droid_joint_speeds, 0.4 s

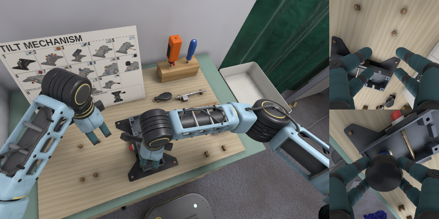R joints 76 -5 -80 83 74 -100 115, 388 113 109, 0 -1 -100, 87 -49 0, 37, tips 19 -27 130, 19 26 131, -19 28 131, -19 -27 131. L joints 79 53 -69 96 86 -102 -118, 497 261 164, -2 -2 -100, 94 34 -2, 34, tips 19 25 131, 19 -25 131, -19 -25 131, -19 25 131. Torso joints 640. Base. Camera 253 182 692, 42 -25 -87, -33 -94 11

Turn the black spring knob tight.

[0.00, 0.00, 0.00, 0.00, 0.00, 0.00, 0.00, 0.63, 0.001, -0.024, 0.003, 0.000, 0.039, 0.008, 0.000, 0.038, 0.008, 0.000, -0.036, 0.007, 0.00, 0.00, 0.00, 0.00, 0.00, 0.00, 0.00, 0.69, 0.000, 0.000, 0.000, 0.000, 0.000, 0.000, 0.000, 0.000, 0.000, 0.000, 0.000, 0.000, 0.000, 0.000, 0.000, 0.000]
